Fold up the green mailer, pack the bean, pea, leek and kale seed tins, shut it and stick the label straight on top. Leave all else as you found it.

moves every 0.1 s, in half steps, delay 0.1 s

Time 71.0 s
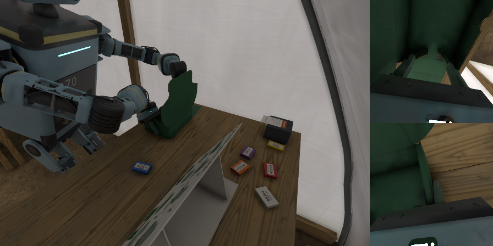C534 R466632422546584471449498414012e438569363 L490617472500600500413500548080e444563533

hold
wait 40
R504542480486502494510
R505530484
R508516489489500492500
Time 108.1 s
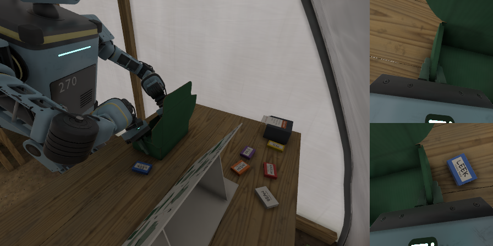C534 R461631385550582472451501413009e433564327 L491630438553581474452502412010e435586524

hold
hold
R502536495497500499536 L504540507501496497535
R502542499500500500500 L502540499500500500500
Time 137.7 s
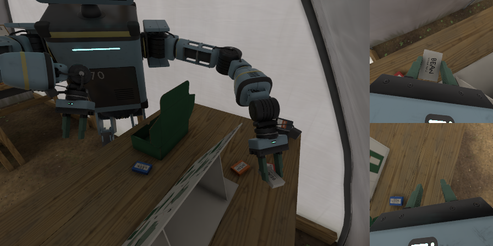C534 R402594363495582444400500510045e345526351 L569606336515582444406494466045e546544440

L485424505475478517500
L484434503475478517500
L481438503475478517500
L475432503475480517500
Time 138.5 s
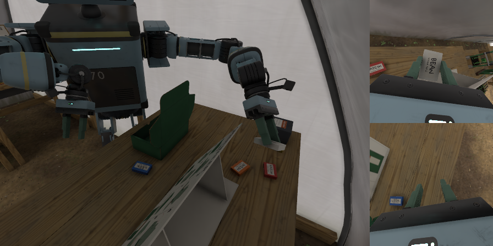C534 R402594363495582444400500510045e345526351 L559573339519563425424461448045e550538457

L446444513522520487500
L447456510526522485500
L447464510525522483500
L444464514525522483500
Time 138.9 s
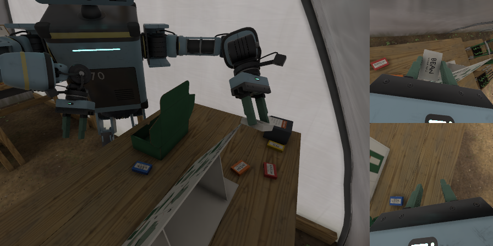C534 R402594363495582444400500510045e346526351 L547560341516571432416474453045e550533454

L441462516525522483500
L427460516523520484500
L415456517522518487500
L408454521515514490500e483466457
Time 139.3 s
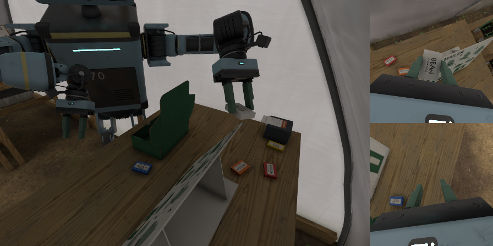C534 R402594363495582444400500510045e346526351 L533552344515581443407492465045e548528446

L405456520511510495500e484466463
L415462517505504497500e484468468
L433472513
L461482508
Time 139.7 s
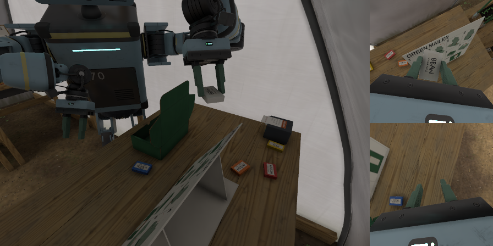C534 R402594363495582444400500510045e346526351 L514543348515585449404500471045e545521438

hold
hold
hold
hold
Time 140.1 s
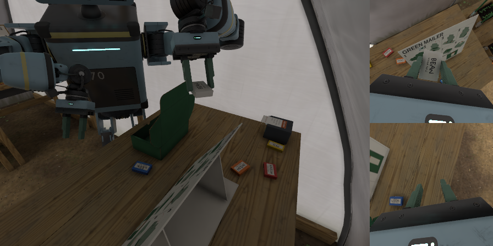C534 R402594363495582444400500510045e346526351 L509541349515585449404500471045e543520436

hold
B499497504
B496492512
B493486521
B491480528
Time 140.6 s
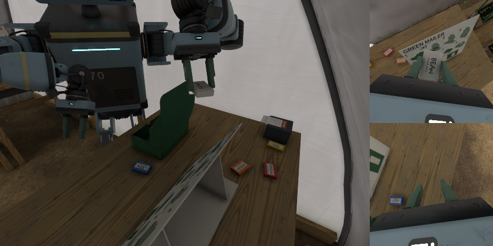C534 R402594363495582444400500508045e346526350 L510541351516585450405500470045e542520438

B489476535
B488472542
B486468547
B485465550
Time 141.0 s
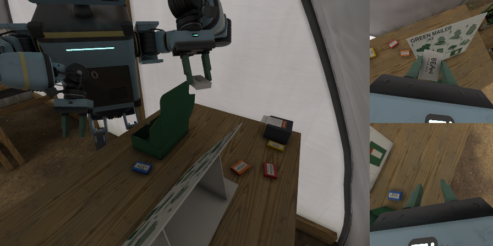C534 R401594365501582443400500498045e346526347 L509541364521585451408500460045e533520454

B484463553
B484463554
B484463555
B485464553
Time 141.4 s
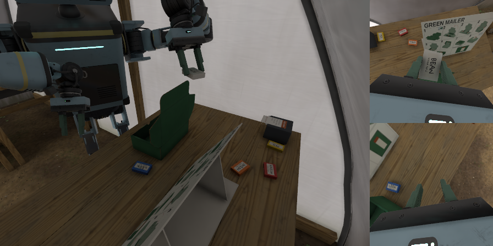C534 R399594368510582444402500482045e348526341 L506540384528585455416500446045e516520477

B486466550
B487469545
B488473540
B490477534
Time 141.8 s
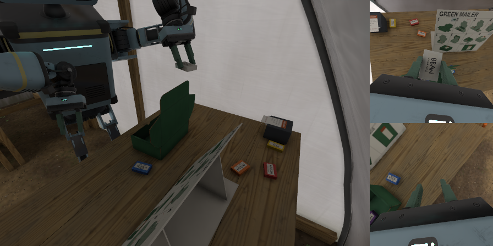C534 R397594371518582446405500468045e351526336 L500540402535585460425500434045e496520495

B492482527
B494488518
B497493511
hold
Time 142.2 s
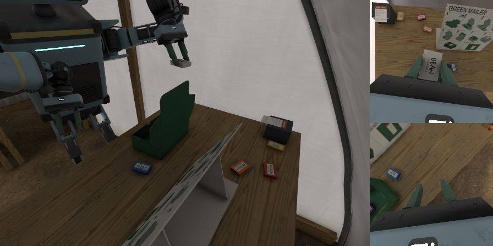C534 R396594372523582448408500460045e352526334 L496540412538585463430500428045e484520504

hold
hold
hold
hold
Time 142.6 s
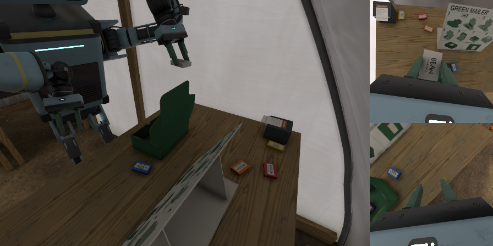C534 R396594372523582448409500459045e353526333 L496541413538585463431500428045e483520505

hold
hold
L488516508500490500500
L476532514500478500500
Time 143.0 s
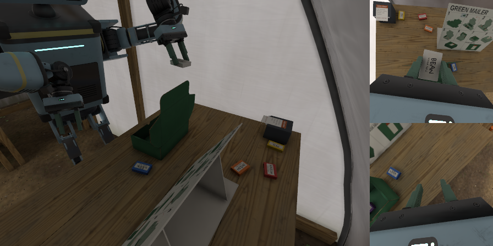C534 R396594372523582448409500459045e353526333 L496541413538585463431500428045e483520505

L469542520499470498500
L469542520499466498500
L471544519497464499500
L475542517497464499500
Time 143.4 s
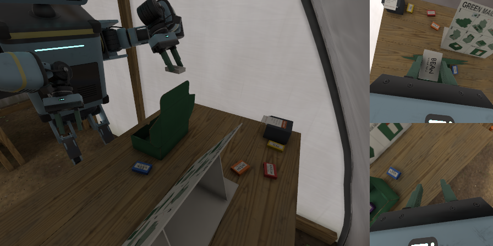C534 R396594372523582448409500459045e353526333 L489550417547584473450500413045e484522503

L477540516497464499500
L480538514499464498500
L484538512499464498500e503504470
L486538512496464497500e501502470
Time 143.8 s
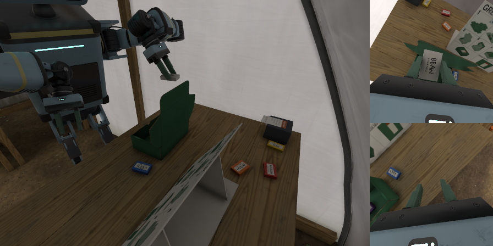C534 R396594372523582448409500459045e353526333 L485557420553583484472499404045e484524499

L487536511496464497500e500494473
L489536510497464499500e498490470
L491538509498462501500e498488470
L490538507498464501500e498490468
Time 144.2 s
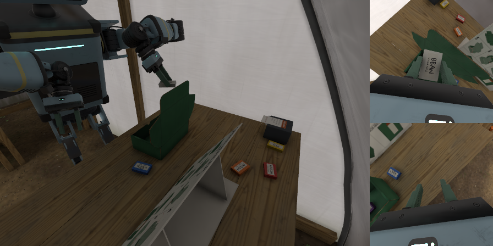C534 R396594372523582448409500459045e353526333 L483565422557582497499497400045e484523493

L490536507498464501500e497486470
L493540508499464503500e496490469
L494540505499462503500e496490469
L494542505499462503500e495492467
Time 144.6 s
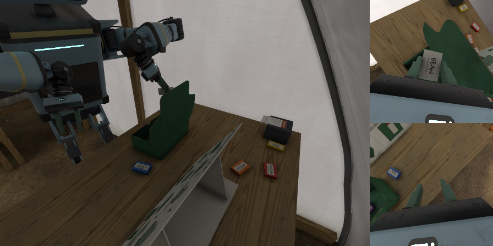C534 R396594372523582448409500459045e353526333 L481574424555583512526496404045e484520486

L493542504499464503500e494490470
L494546505500464504500e495496471
L496546504500464504500e496512469
L497552504502464504500e498528470
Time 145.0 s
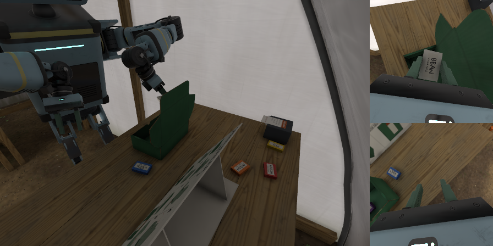C534 R396594372523582448409500459045e353526333 L479583424548584526552496415045e482519479

L496558502502464504500e499536471
L497560499500464504500e497538472
L497572499501464502500e497542477
L499580498500466500500e496548473
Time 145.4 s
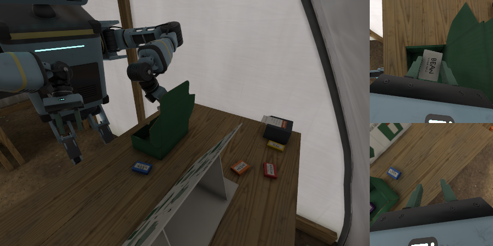C534 R396594372523582448409500459045e353526333 L479595425537585539573500432045e482526473

L499592498501472502500e495554476
L499598498499478503500e493558477
L501584497498486501500e493548481
L499570498e493546490
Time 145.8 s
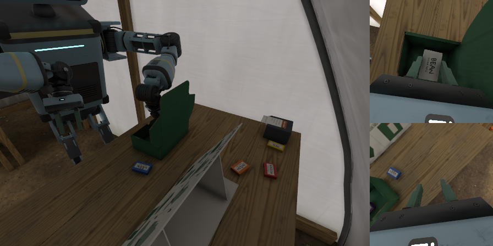C534 R396594372523582448409500459045e353526333 L479615424526585546587501450045e481537467

L500554500e496540496
L500536500
L500522500
hold
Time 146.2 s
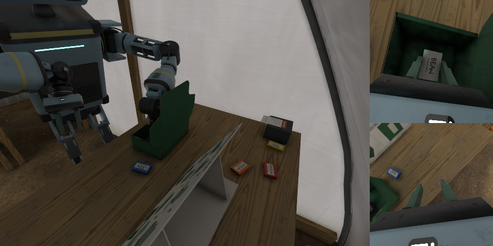C534 R396594372523583448409500459045e353526333 L479627424525585547588501452045e480545465

L500502500
hold
R506502499501498502540 L500502500500500500516
R538512495504488504540
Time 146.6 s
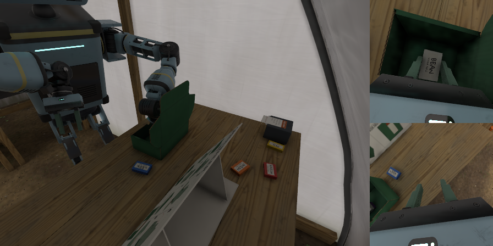C534 R396594372523582448409500459046e353526333 L479628424525585547588500452047e480546465

R570522492508476507534 L500496500
R581526492510470511500 L498468501
R576526491510468511500e506502504 L499438503500502500500
R569522495510466511500 L495412507498510501500
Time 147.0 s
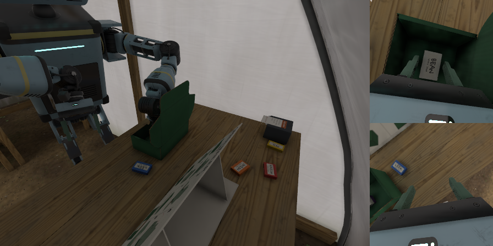C534 R410599370525587457417497444086e354528333 L479623424525585546587500451061e480545466

R563520496512466510500 L490400512497518504500
R559520498512466512500 L488400512498526505500e511440537
R558518496510468511500 L489408514499532507500e509442540
R557520494510468511500 L491420513499536507500e506452539
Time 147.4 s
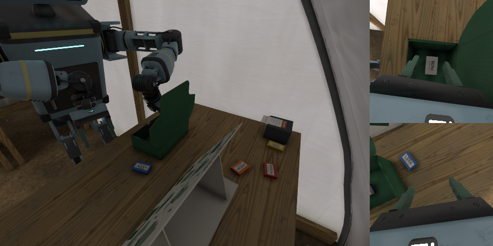C534 R423603369527592471434495425086e355529335 L476603427530587540579501438061e483533473

R556520497512468510500 L495432512497536508500
R560522495512466510500 L497438508497536508500
R566524494510468511500 L500442504497536508500
R576532491510468511500 L501448502499536507500
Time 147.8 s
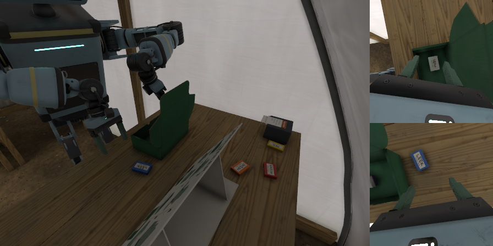C534 R438609368523596486457497410086e362534339 L475586429535590527556504417061e484523484

R581538492509470509500 L503452501499534507500
R569546491507480505500 L504452500497534508500
R550546493504492503500 L506452499497536508500
R525530497500498500500 L506452499497536508500e497476539
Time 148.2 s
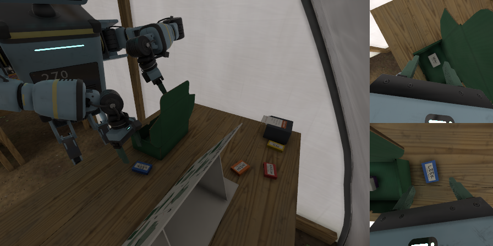C534 R451617367520598494470500405086e369541345 L476577429536592518535504406061e484520489

Re507500505 L504450500497536508500
R499500498 L504448500498534510500
L506448499498534510500
L511446499498534510500
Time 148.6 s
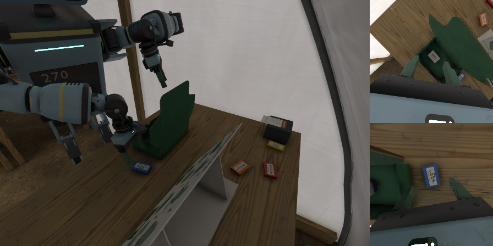C534 R453619366520598494471500404086e372543348 L477566429533594506508504400061e483516498

L511442499500536509500
L511434499500536509500
L512428501497534508500
L512428501496528506500
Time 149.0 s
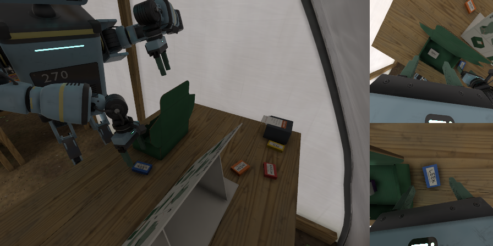C534 R453619366520598494471500404086e372543348 L479552429526596497481502402061e482513503

L512436501498518505500
L507460501501510502500
Le496486500
L500500500500500500500
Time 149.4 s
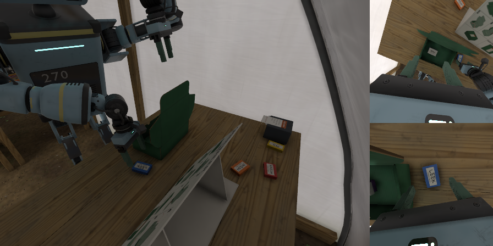C534 R453619366520598494471500404086e372543348 L481541429523597493469500405061e481511506

hold
R500508500
R507528496
R513552494500502500500
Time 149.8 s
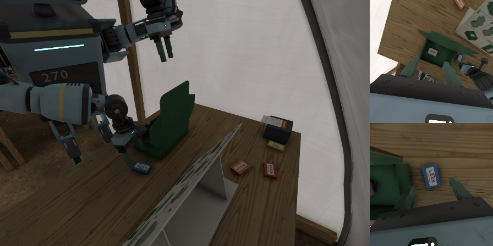C534 R454622366520598494471500404086e372545349 L481542429523597493469500405061e480510506

R513556496
R509546496
R507536496
R505528497
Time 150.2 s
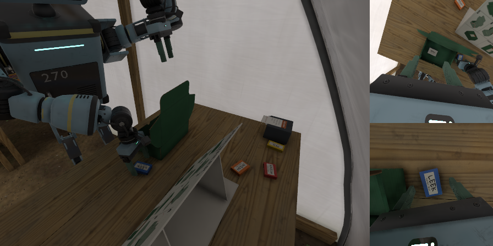C534 R456631365520598494470500405086e374551353 L481542429523597493469500405061e480510506

R503516501
hold
R500500500
hold
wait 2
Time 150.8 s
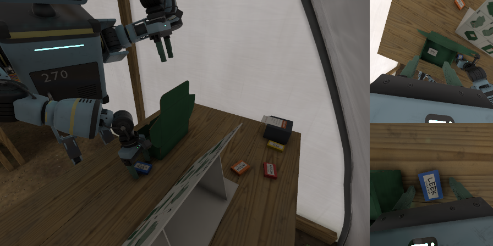C534 R457634365520598494470500405086e375553354 L481542429523597493469500405061e480510506

R502498499
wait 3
R500500500500500500460
R500500500500500500460
R500500500500500500460
